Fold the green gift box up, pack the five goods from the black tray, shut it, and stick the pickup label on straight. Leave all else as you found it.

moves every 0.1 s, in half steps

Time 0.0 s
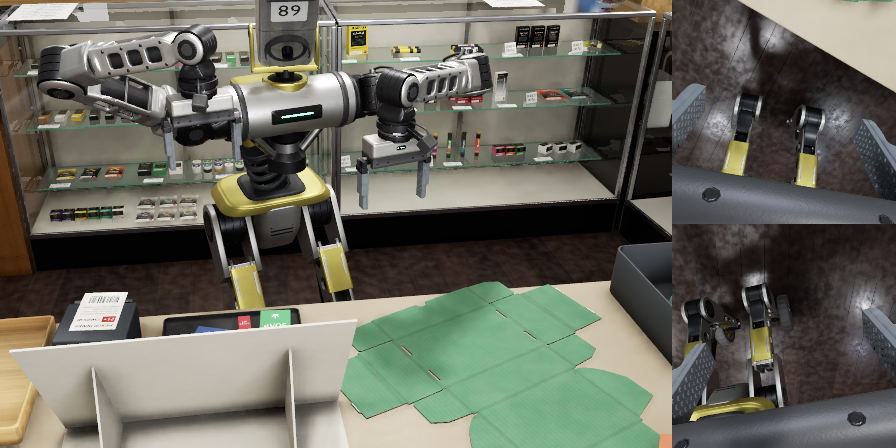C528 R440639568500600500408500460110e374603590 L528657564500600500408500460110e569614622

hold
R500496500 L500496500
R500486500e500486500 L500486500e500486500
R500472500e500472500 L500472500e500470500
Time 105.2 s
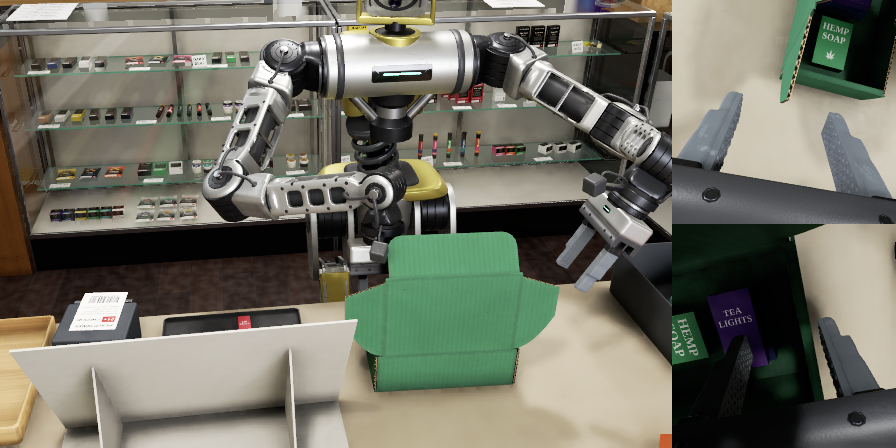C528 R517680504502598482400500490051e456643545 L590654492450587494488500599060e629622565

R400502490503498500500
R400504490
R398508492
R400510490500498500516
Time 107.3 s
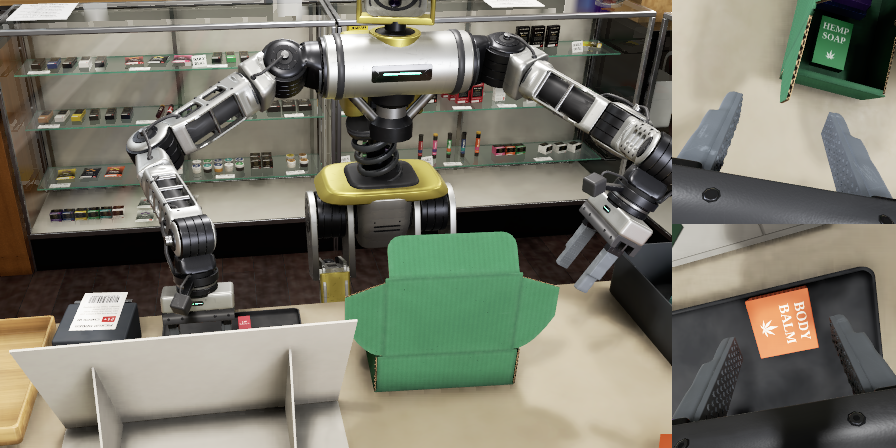C528 R447696490503598483401500487067e419633567 L590654492450587494488500599060e629622565

R501550487
R499538499
R499524501 L500500500
R500510500
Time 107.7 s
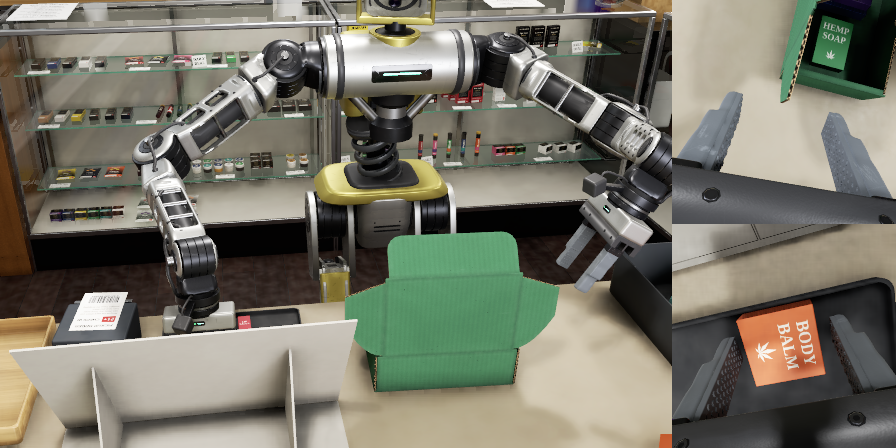C528 R447703489502598483401500487067e421637566 L590654492450587494488500599060e629622565

hold
hold
R500500500500498500460
R500500500500498500460
R500500500500500500460
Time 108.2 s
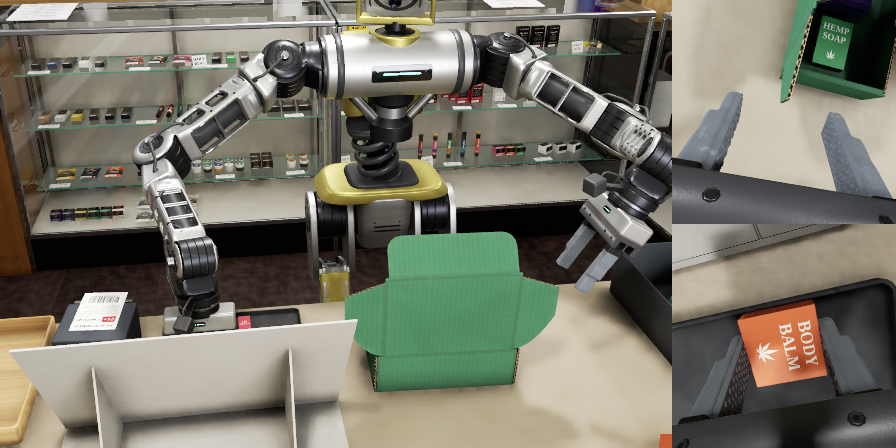C528 R447703489503598483401500486049e421637565 L590654492450587494488500599060e629622565

R499500499500500500490
R500500500500500500490
R500500500500500500490
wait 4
R510456501
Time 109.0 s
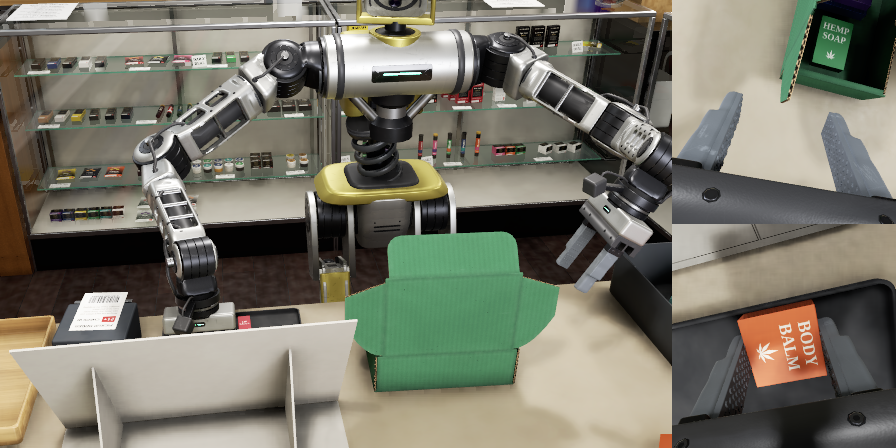C528 R447703489503598483401500486049e421637565 L590654492450587494488500599060e629622565

R525418506
R557426514500502500500
R588456520
R602472522e523506474
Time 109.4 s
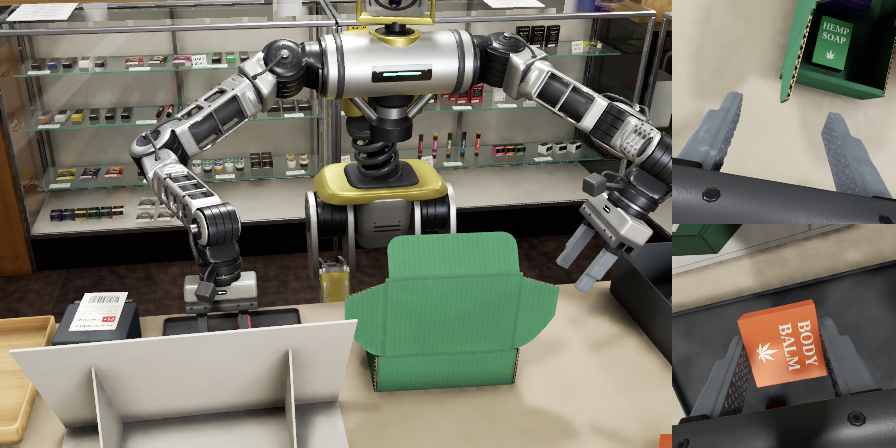C528 R459689492502598482401500487049e421635564 L590654492450587494488500599060e629622565

R605476522
R605476522500502500500
R603476524
R603476524
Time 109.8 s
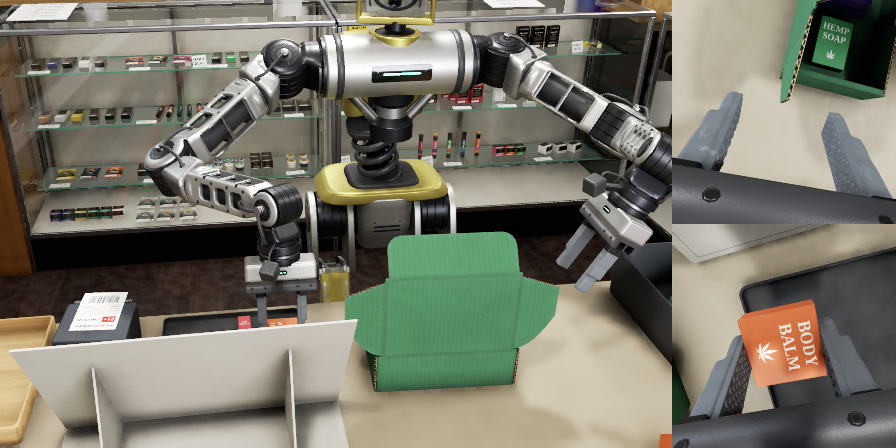C528 R482684497502598482401500488049e429637557 L590654492450587494488500599060e629622565

R605476522
R606482521501502499500
R606488515
R606494512
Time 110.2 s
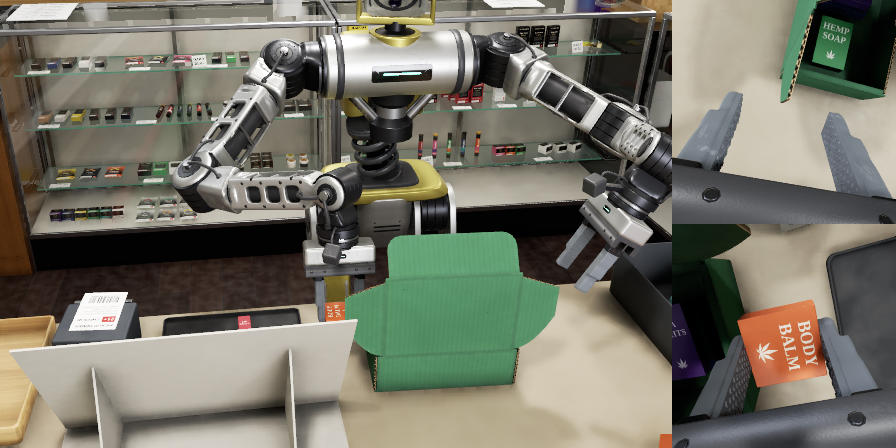C528 R505680502502598483401500489049e444641549 L590654492450587494488500599060e629622565

R608498511e585504466
R609500510e588500469
R609500510499502499500
R609500510
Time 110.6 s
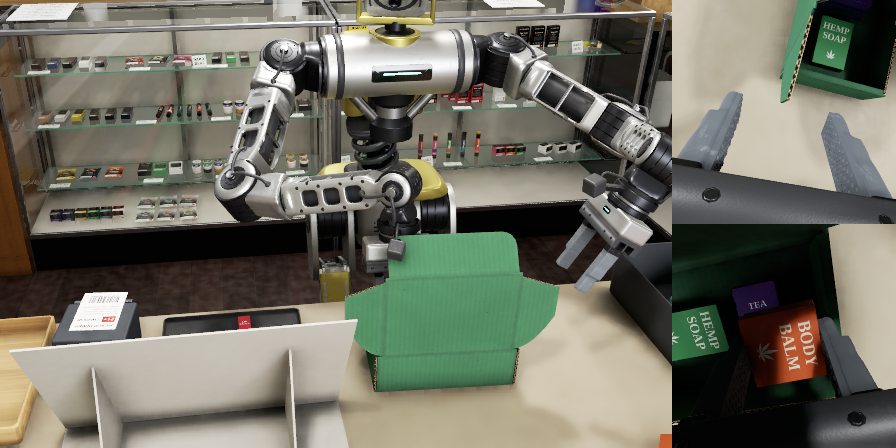C528 R529679505502598483400500490049e464642542 L590654492450587494488500599060e629622565

R607502508
R599518508
R585538508500502500500
R552570504
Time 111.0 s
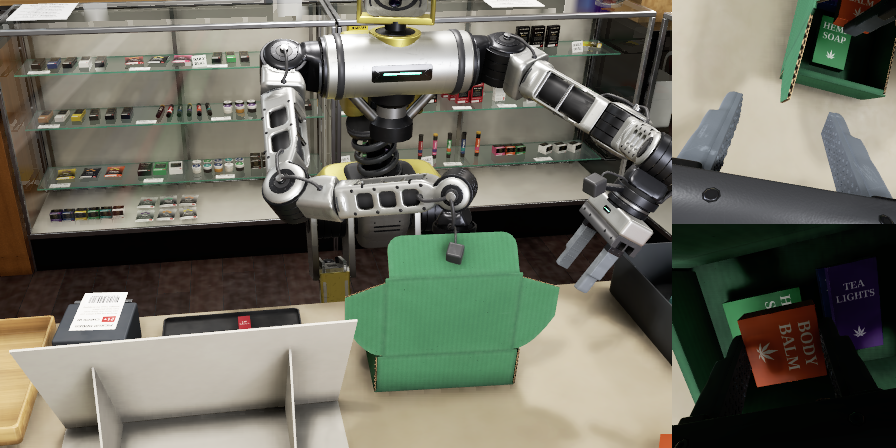C528 R551684507501599483400500491049e484642542 L590654492450587494488500599060e629622565

R521590501499500499500
R503570500
R497534500
R497512500
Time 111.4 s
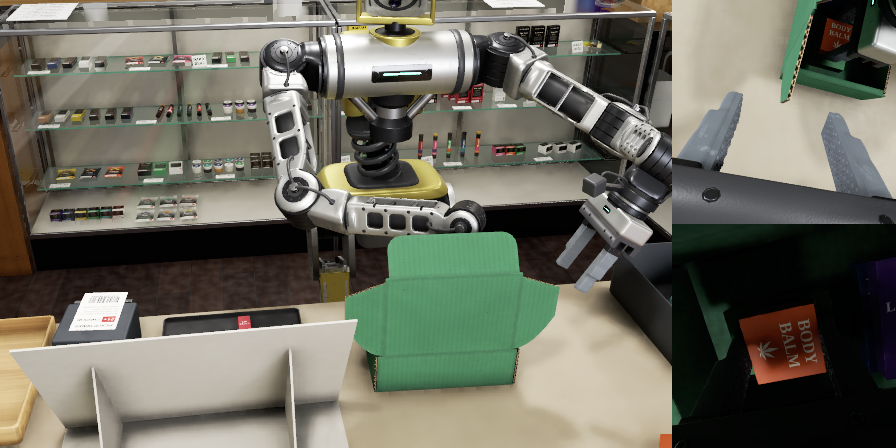C528 R554697507502598482400500491049e487647545 L590654492450587494488500599060e629622565

R497508500500500500510
hold
hold
hold
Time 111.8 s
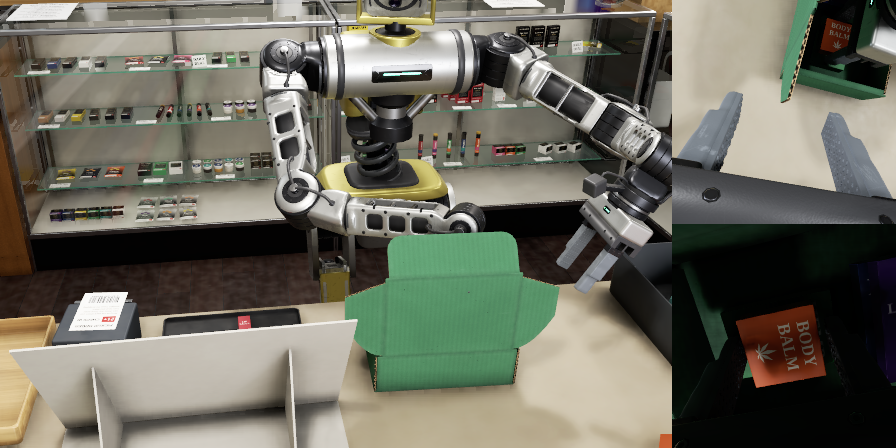C528 R554698507502598482400500491059e486647545 L590654492450587494488500599060e629622565

hold
hold
R500456500e496478487
R493416501
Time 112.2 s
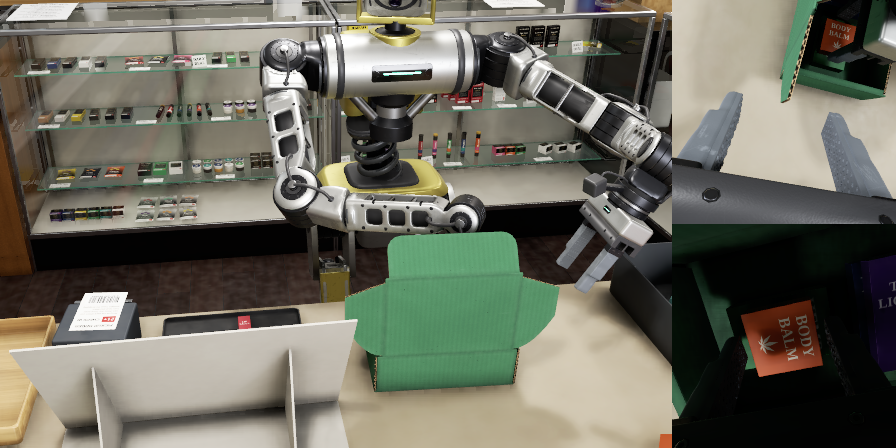C528 R554691507502598482400501491059e486646544 L590654492450587494488500599060e629622565

R466416506
R436442510501498501500
R414470513
R402490516
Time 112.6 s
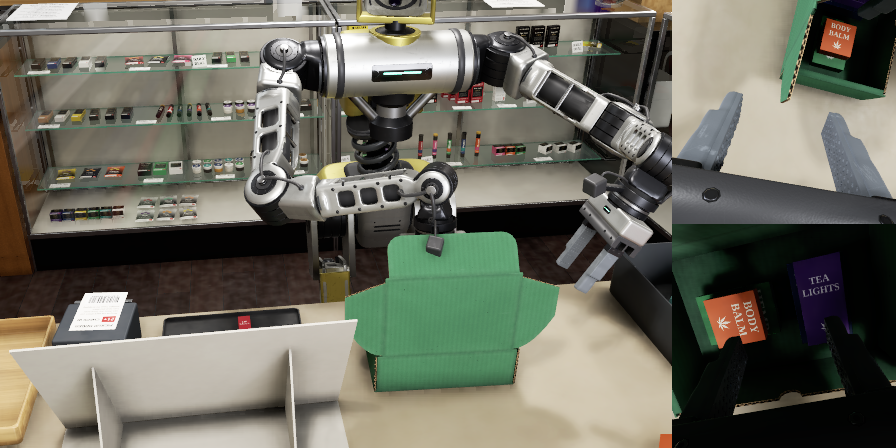C528 R539681509502598482401500490059e474643542 L590654492450587494488500599060e629622565

R398500517500498500500
R397500516
R398500517501498501500e402494527
R398502517501496501500
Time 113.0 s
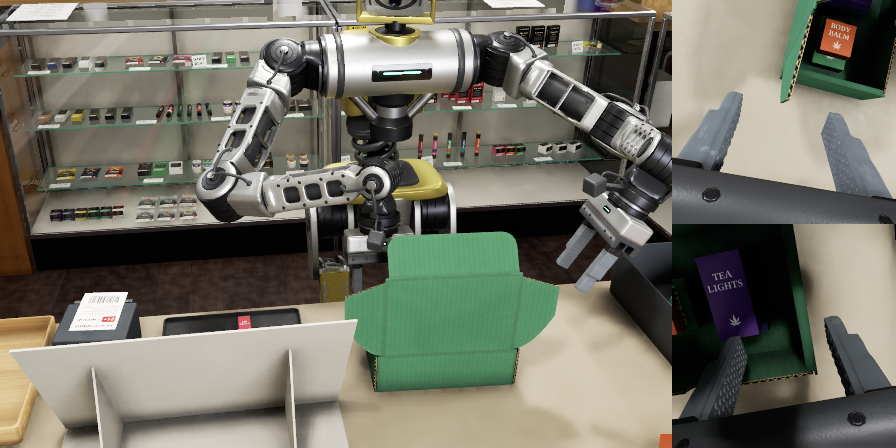C528 R516680513502598482401500488059e452644547 L590654492450587494488500599060e629622565

R398502517
R401504520501498501500
R402508524501498501500
R404516528500498500479
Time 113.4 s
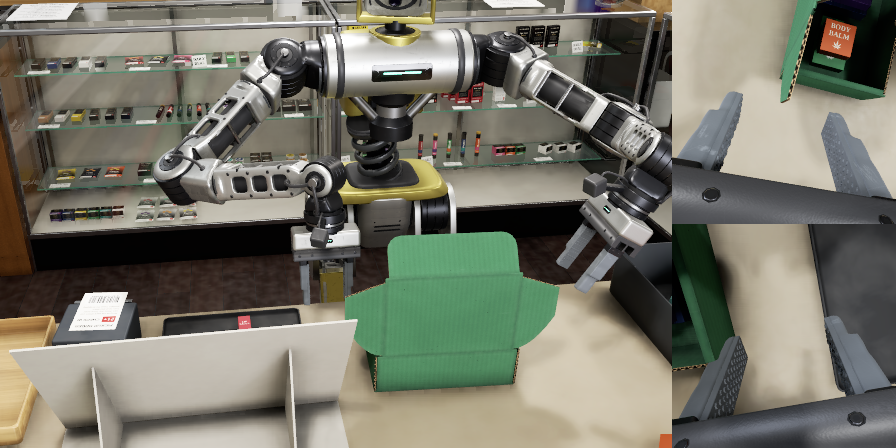C528 R494682517502598482401500486059e432641557 L590654492450587494488500599060e629622565

R405520533500498500500
R407522534
R408522536501498501500
R408522536501496501500
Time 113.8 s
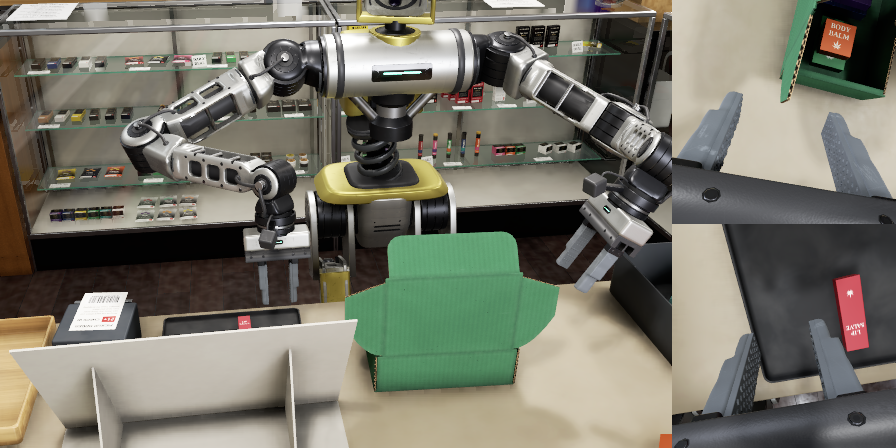C528 R474687525502598482401500484038e414632573 L590654492450587494488500599060e629622565

R407522534
R414520533500498500500
R448512521
R484504507
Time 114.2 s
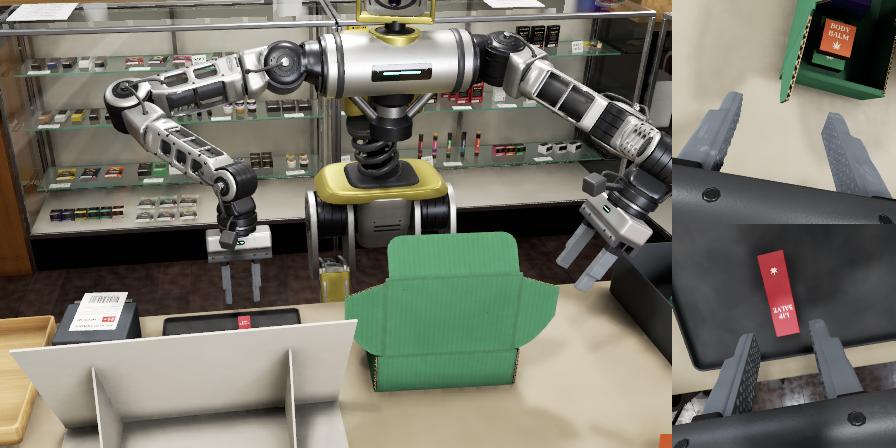C528 R459690530503598482401500483038e405618586 L590654492450587494488500599060e629622565

hold
hold
R504520473
R507540450
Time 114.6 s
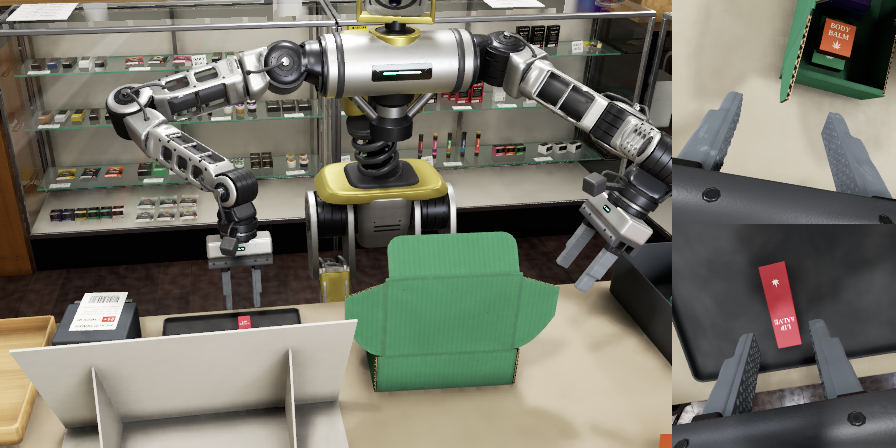C528 R460693526503598482401500483038e406620584 L590654492450587494488500599060e629622565

R506552463
R501552487
R500538500
R499522501
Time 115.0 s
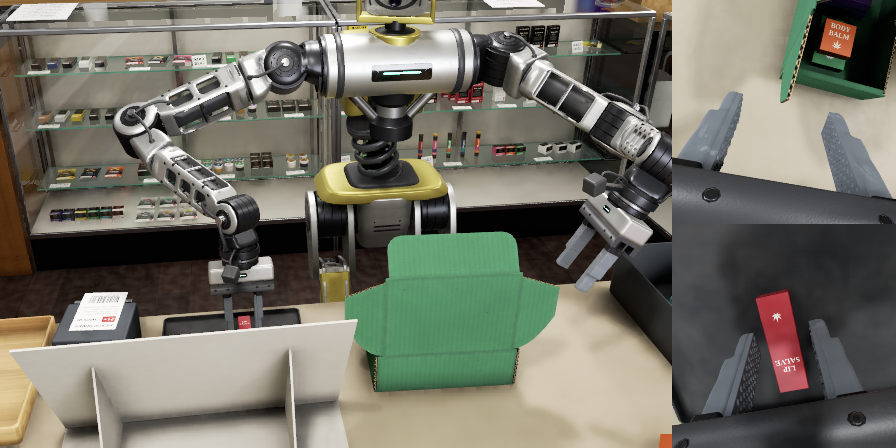C528 R460702523503598482401500483038e409628581 L590654492450587494488500599060e629622565

R500510500
hold
hold
R500498500500500500462
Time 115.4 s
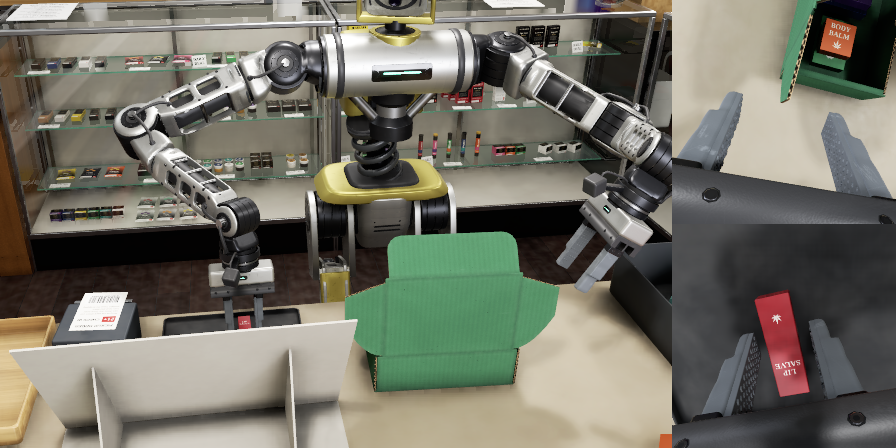C528 R460703523503598482401500483036e409629581 L590654492450587494488500599060e629622565

hold
hold
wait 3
R508456497
R523418494
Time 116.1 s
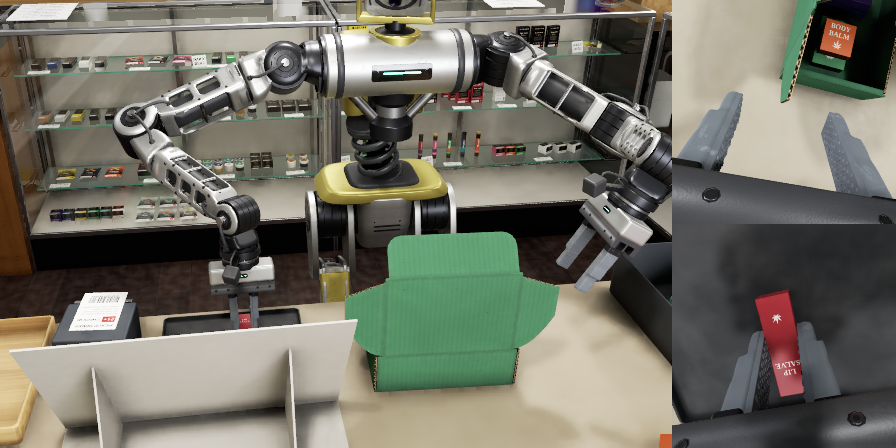C528 R461699523503598482401500483021e409628581 L590654492450587494488500599060e629622565

R555424490501502499500e514504466
R585450483501504499500
R600464479500504500500
R603468479500504500500
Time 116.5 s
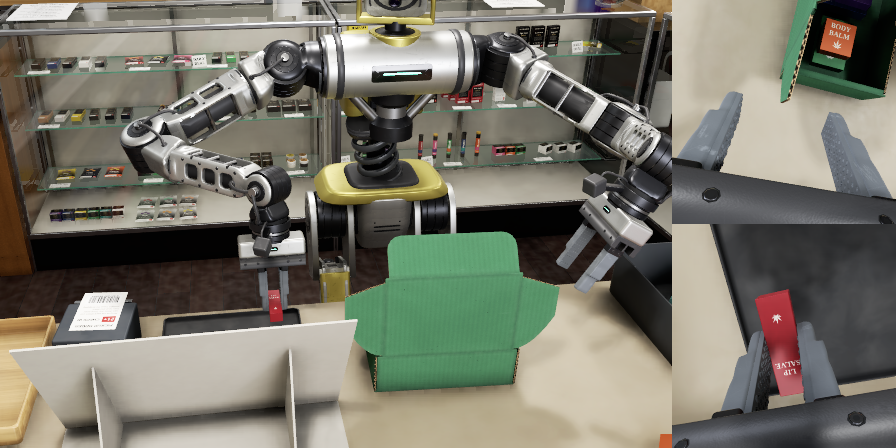C528 R477686520503598482401500485021e416634570 L590654492450587494488500599060e629622565

R602468477
R600470476500502500500
R602478474500504500500
R603488470
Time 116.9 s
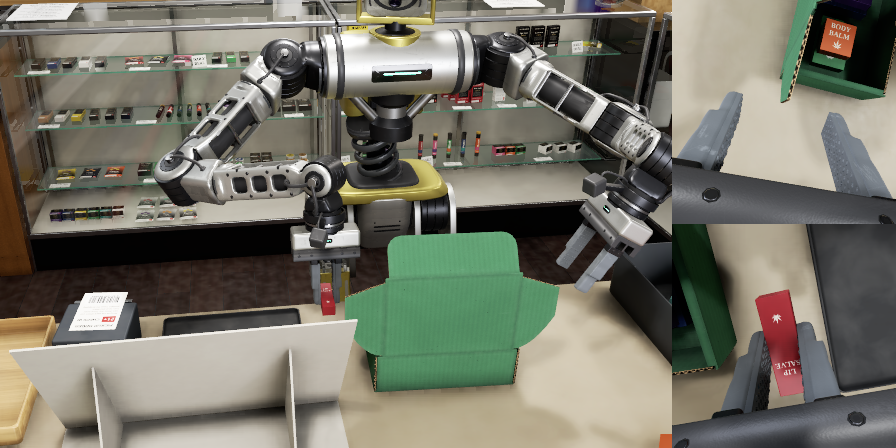C528 R500680515502598483401500488021e435642555 L590654492450587494488500599060e629622565

R603494467499502499500
R603498467499504499500
R603502467
R596514469500502500500
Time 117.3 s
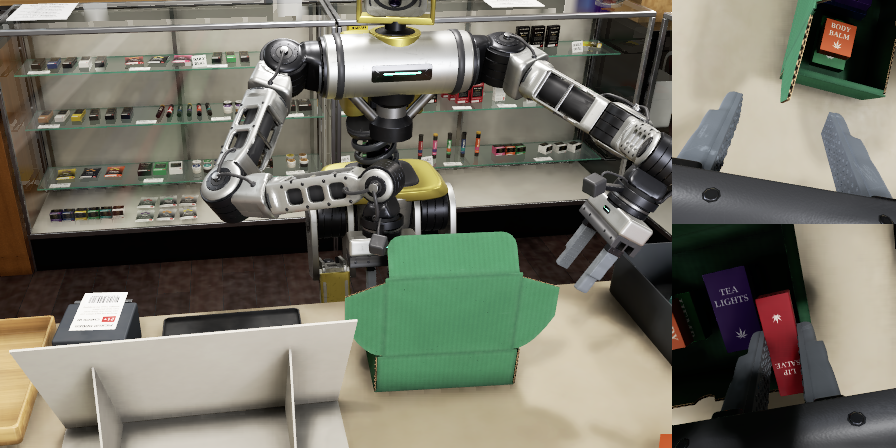C528 R523680508502598483400500490021e458644545 L590654492450587494488500599060e629622565

R566550481e561508490
R533580493
R510566499
R503534500499500499500
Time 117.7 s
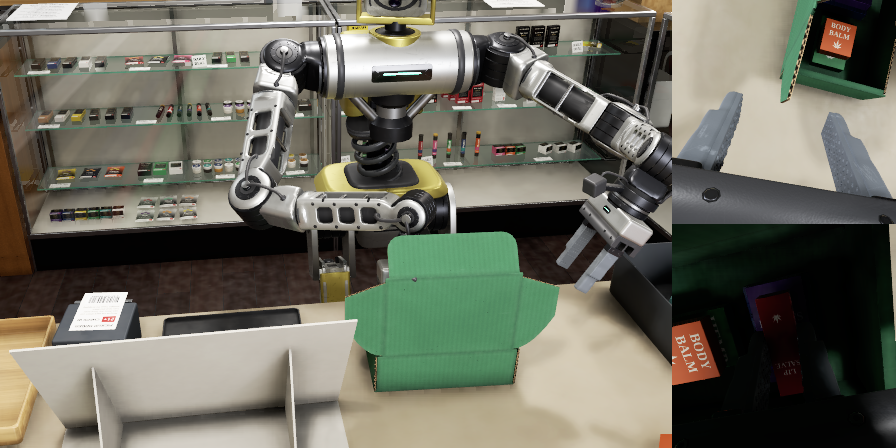C528 R532692505501599483400500491021e467647545 L590654492450587494488500599060e629622565

hold
R497504500500500500510
hold
hold
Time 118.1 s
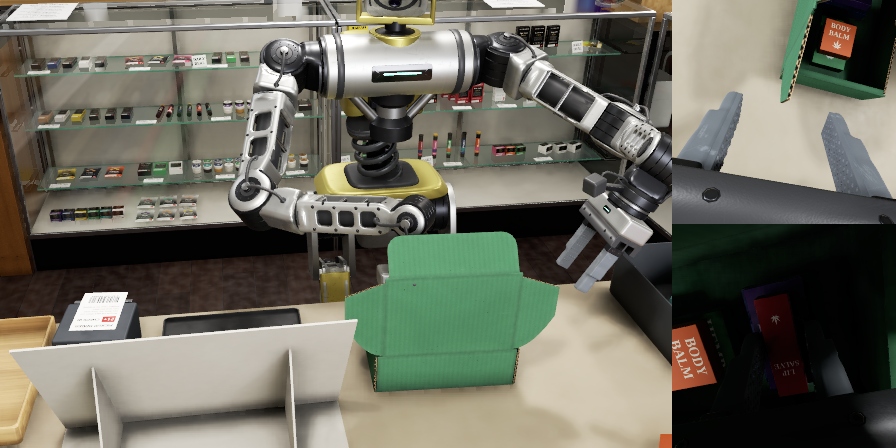C528 R532693505502598483400500491031e467647545 L590654492450587494488500599060e629622565

hold
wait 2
R496458507
R487420513499496499529
R477426511496482496500
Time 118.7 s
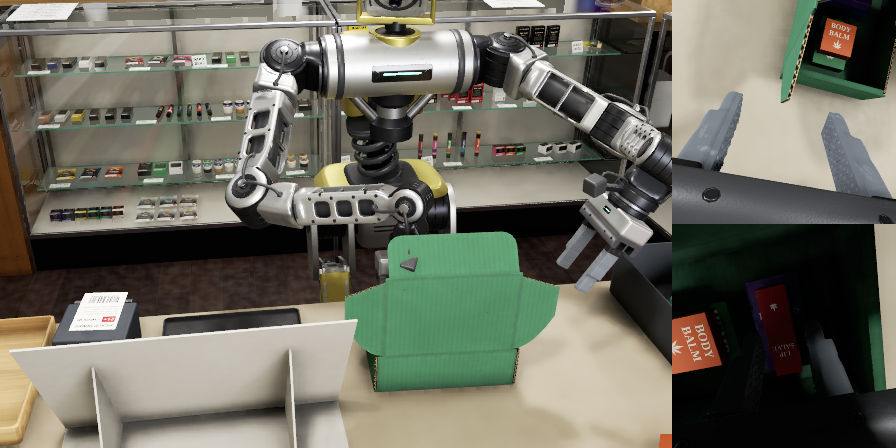C528 R531685507502598482401501490039e465645544 L590654492450587494488500599060e629622565

R469454506496470496500
R463466503494464494500
R460468503496462493500
R460470503496464493500
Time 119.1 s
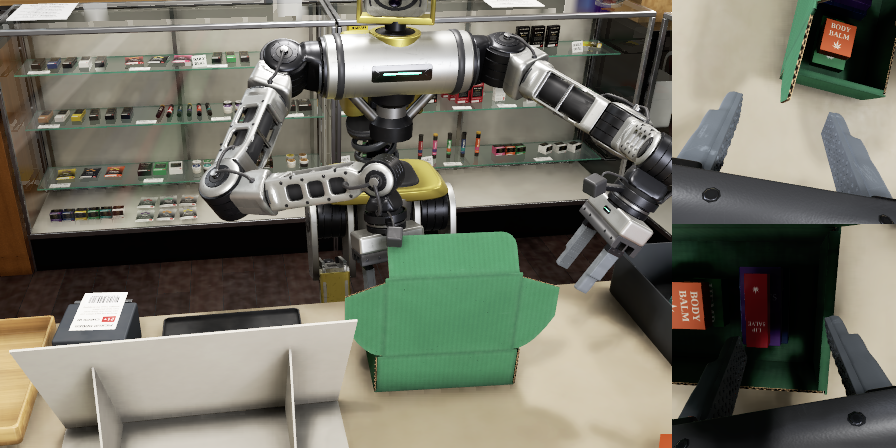C528 R523676508512597480407504464060e453642545 L590654492450587494488500599060e629622565

R459470502493464493500
R459470499493464493500
R460470494496464493500
R463470489496464493500
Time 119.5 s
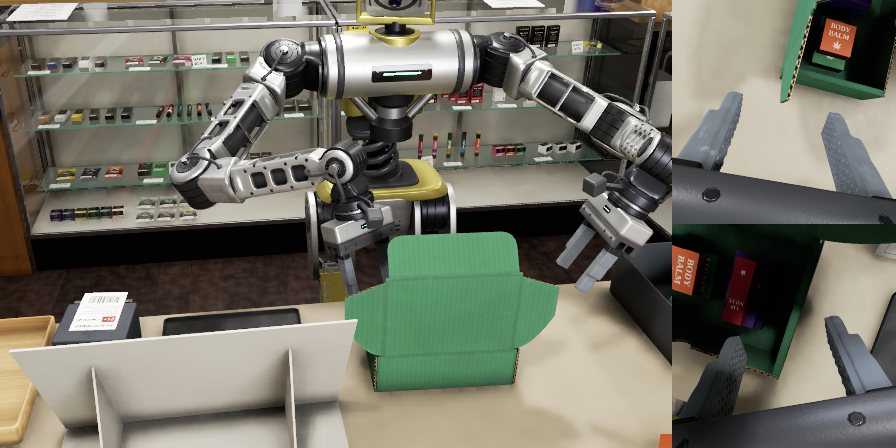C528 R514669507523595480420507440060e440638549 L590654492450587494488500599060e629622565

R465470485494464494500
R466472480494464494500e466474511
R467472476493464493500
R466470475493464493500
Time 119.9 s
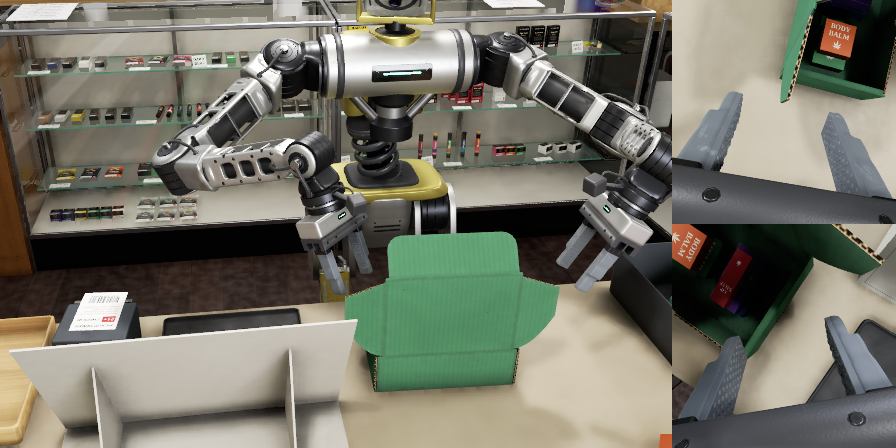C528 R507663503533593484440507420060e433633552 L590654492450587494488500599060e629622565

R466470475494464494500
R466472475494464494500
R466472475494464494500
R473476473493464493500
